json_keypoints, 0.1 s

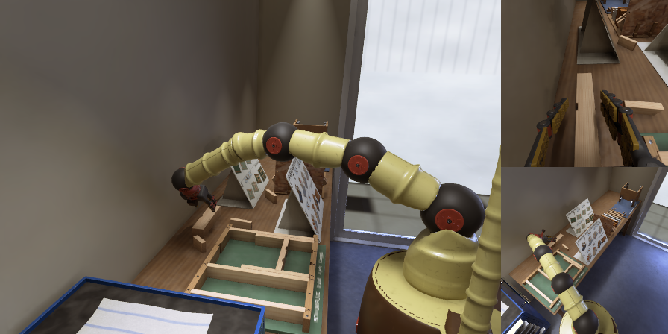R 896 -255 907, 20 -73 -65, -96 -27 1, 65. Base. Camera 103 880 1506, 44 -85 -30, -89 -46 2
{"arm": {"points": [871.7, -168.1, 985.6, 936.9, -244.0, 906.8, 854.8, -267.0, 907.3]}, "base": [0.0, 0.0, 0.000]}

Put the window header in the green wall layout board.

{"arm": {"points": [874.1, -176.3, 953.1, 939.1, -252.2, 874.1, 857.0, -275.2, 874.7]}, "base": [0.0, 0.2, 0.000]}
